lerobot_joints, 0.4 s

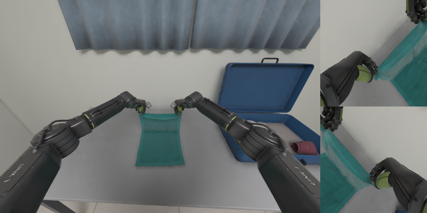R joints 75 20 -72 56 56 -49 20, 717 -115 961, 14 2 -99, 94 31 14, 0, tips 17 45 122, 21 60 126, 4 58 125, -13 54 121, -27 55 109. L joints 77 20 -78 57 56 -49 26, 715 117 962, 14 1 -99, -95 28 -13, 0, tips 16 -44 122, 21 -60 126, 3 -57 125, -13 -51 122, -28 -53 109. Torso joints 455. Base. Head 0 35. Camera 114 0 1441, 82 0 -58, 0 -100 0
{"right_j1.pos": 74.8, "right_j2.pos": 20.1, "right_j3.pos": -72.2, "right_j4.pos": 55.7, "right_j5.pos": 56.0, "right_j6.pos": -48.5, "right_j7.pos": 19.7, "right_grip.pos": 0, "right_thumb_x.pos": 16.8, "right_thumb_y.pos": 44.6, "right_thumb_z.pos": 121.6, "right_index_x.pos": 21.4, "right_index_y.pos": 59.7, "right_index_z.pos": 125.6, "right_middle_x.pos": 3.7, "right_middle_y.pos": 58.3, "right_middle_z.pos": 124.9, "right_ring_x.pos": -13.0, "right_ring_y.pos": 53.7, "right_ring_z.pos": 121.2, "right_little_x.pos": -27.2, "right_little_y.pos": 55.1, "right_little_z.pos": 109.2, "left_j1.pos": 77.4, "left_j2.pos": 20.5, "left_j3.pos": -78.1, "left_j4.pos": 56.9, "left_j5.pos": 55.6, "left_j6.pos": -48.9, "left_j7.pos": 26.2, "left_grip.pos": 0, "left_thumb_x.pos": 16.2, "left_thumb_y.pos": -44.0, "left_thumb_z.pos": 121.9, "left_index_x.pos": 21.0, "left_index_y.pos": -59.9, "left_index_z.pos": 125.9, "left_middle_x.pos": 3.0, "left_middle_y.pos": -57.4, "left_middle_z.pos": 125.4, "left_ring_x.pos": -12.7, "left_ring_y.pos": -51.2, "left_ring_z.pos": 121.7, "left_little_x.pos": -27.6, "left_little_y.pos": -53.4, "left_little_z.pos": 109.2, "t1.pos": 454.7, "forward.pos": 0.0, "left.pos": 0.0, "turn_left.pos": 0.0, "pan.pos": 0.0, "tilt.pos": 35.1}

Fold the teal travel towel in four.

{"right_j1.pos": 74.8, "right_j2.pos": 20.1, "right_j3.pos": -72.2, "right_j4.pos": 55.9, "right_j5.pos": 55.8, "right_j6.pos": -48.7, "right_j7.pos": 20.0, "right_grip.pos": 0, "right_thumb_x.pos": 18.3, "right_thumb_y.pos": 63.4, "right_thumb_z.pos": 112.4, "right_index_x.pos": 20.2, "right_index_y.pos": 44.6, "right_index_z.pos": 119.3, "right_middle_x.pos": 4.2, "right_middle_y.pos": 51.6, "right_middle_z.pos": 121.7, "right_ring_x.pos": -13.0, "right_ring_y.pos": 53.6, "right_ring_z.pos": 121.2, "right_little_x.pos": -27.1, "right_little_y.pos": 55.1, "right_little_z.pos": 109.3, "left_j1.pos": 77.4, "left_j2.pos": 20.5, "left_j3.pos": -78.1, "left_j4.pos": 57.0, "left_j5.pos": 55.5, "left_j6.pos": -49.0, "left_j7.pos": 26.2, "left_grip.pos": 0, "left_thumb_x.pos": 18.4, "left_thumb_y.pos": -64.0, "left_thumb_z.pos": 112.3, "left_index_x.pos": 20.4, "left_index_y.pos": -42.8, "left_index_z.pos": 119.6, "left_middle_x.pos": 4.0, "left_middle_y.pos": -48.7, "left_middle_z.pos": 121.2, "left_ring_x.pos": -12.8, "left_ring_y.pos": -51.1, "left_ring_z.pos": 121.7, "left_little_x.pos": -27.5, "left_little_y.pos": -53.4, "left_little_z.pos": 109.2, "t1.pos": 454.7, "forward.pos": 0.1, "left.pos": 0.2, "turn_left.pos": 0.0, "pan.pos": 0.0, "tilt.pos": 35.1}
